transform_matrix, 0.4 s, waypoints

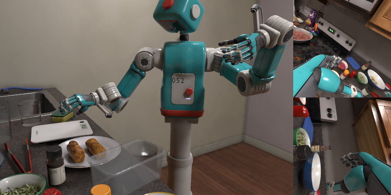R 327 -361 196, 34 -72 -61, 78 -14 60, 50, tips 10 1 82, 14 61 83, 3 61 83, -8 61 80, -18 63 71. L 430 79 413, -7 -97 -24, -98 2 20, 63, tips 10 8 81, 14 -69 82, 3 -70 83, -8 -70 80, -19 -69 68. Camera 1052 -32 455, -96 -11 -26, -11 99 0
right matrix: 0.521 0.784 0.338 0.327 0.680 -0.142 -0.720 -0.361 -0.517 0.604 -0.607 0.196; gripper: 0.050; thumb: 0.010 0.001 0.082; index: 0.014 0.061 0.083; middle: 0.003 0.061 0.083; ring: -0.008 0.061 0.080; little: -0.018 0.063 0.071
left matrix: 0.188 -0.980 -0.068 0.430 -0.245 0.020 -0.969 0.079 0.951 0.198 -0.236 0.413; gripper: 0.063; thumb: 0.010 0.008 0.081; index: 0.014 -0.069 0.082; middle: 0.003 -0.070 0.083; ring: -0.008 -0.070 0.080; little: -0.019 -0.069 0.068

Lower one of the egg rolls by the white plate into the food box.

right matrix: 0.714 0.695 0.086 0.286 0.607 -0.553 -0.571 -0.355 -0.349 0.460 -0.817 0.139; thumb: 0.010 0.001 0.083; little: -0.019 0.062 0.070
left matrix: 0.187 -0.980 -0.068 0.430 -0.244 0.020 -0.970 0.079 0.952 0.197 -0.235 0.413
